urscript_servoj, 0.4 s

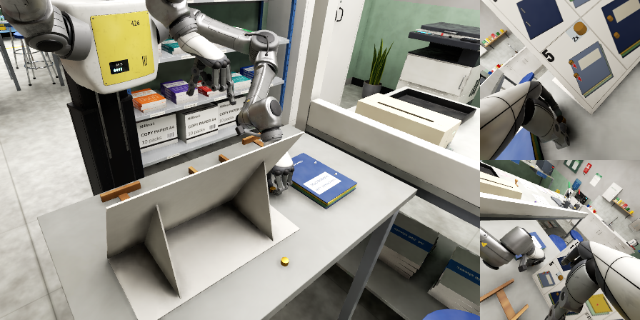R joints 126 59 -112 109 -92 50 -112, 584 -90 287, 0 0 -100, 98 18 0, 71, tips 9 -10 133, 17 107 136, 7 47 81, -11 43 72. L joints 76 34 -93 87 44 -40 64, 739 3 4, 3 -3 -100, -87 49 -4, 5, tips 17 -35 122, 19 -66 124, 7 -47 80, -11 -43 71. Torso joints 722. Base. Camera 1054 -636 565, -48 69 -55, 81 59 4
servoj([2.2035, 1.0225, -1.9553, 1.9001, -1.6031, 0.8694, -1.9557]) # right
rq_move(80) # right
set_thumb([0.009, -0.010, 0.133]) # right
set_index([0.017, 0.107, 0.136]) # right
set_middle([0.007, 0.047, 0.081]) # right
set_ring([-0.011, 0.043, 0.072]) # right
servoj([1.3178, 0.6016, -1.6258, 1.5177, 0.7674, -0.6982, 1.1208]) # left
rq_move(242) # left
set_thumb([0.017, -0.035, 0.122]) # left
set_index([0.019, -0.066, 0.124]) # left
set_middle([0.007, -0.047, 0.080]) # left
set_ring([-0.011, -0.043, 0.071]) # left
set_torso([0.722])
set_base([0.000, 0.000, 0.0000])

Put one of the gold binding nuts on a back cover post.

rq_move(78) # right
set_thumb([0.009, -0.011, 0.133]) # right
set_index([0.017, 0.112, 0.134]) # right
set_middle([0.006, 0.047, 0.081]) # right
set_ring([-0.010, 0.043, 0.071]) # right
servoj([1.3169, 0.5995, -1.6271, 1.5151, 0.7684, -0.6978, 1.1196]) # left
rq_move(255) # left
set_thumb([0.017, -0.042, 0.119]) # left
set_index([0.020, -0.058, 0.120]) # left
set_middle([0.007, -0.047, 0.076]) # left
set_ring([-0.011, -0.044, 0.067]) # left
set_base([0.000, 0.000, 0.0004])
